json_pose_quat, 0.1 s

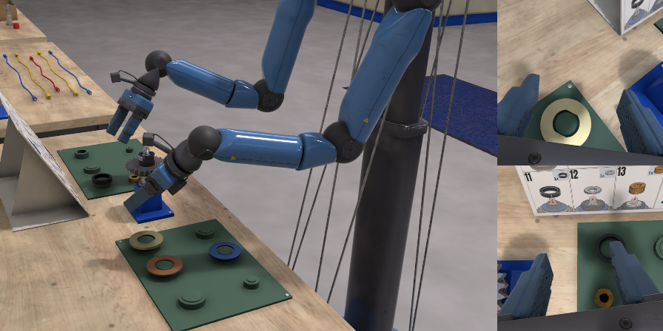R 568 -341 166, 59 7 -81, 13 -99 1, 61. L 623 -28 130, 49 -52 -70, -73 -68 0, 81. Base. Camera 1062 1208 782, -46 -79 -40, -87 49 3
{"right": {"position": [0.568, -0.341, 0.166], "rotation": [0.015, -0.949, -0.062, -0.309], "gripper": 0.061}, "left": {"position": [0.623, -0.028, 0.130], "rotation": [0.155, 0.847, -0.366, 0.354], "gripper": 0.081}, "base": [0.000, 0.000, 0.000]}

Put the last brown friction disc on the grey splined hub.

{"right": {"position": [0.591, -0.364, 0.127], "rotation": [0.002, -0.939, -0.023, -0.342], "gripper": 0.087}, "left": {"position": [0.622, 0.017, 0.110], "rotation": [0.136, 0.865, -0.317, 0.364], "gripper": 0.094}}
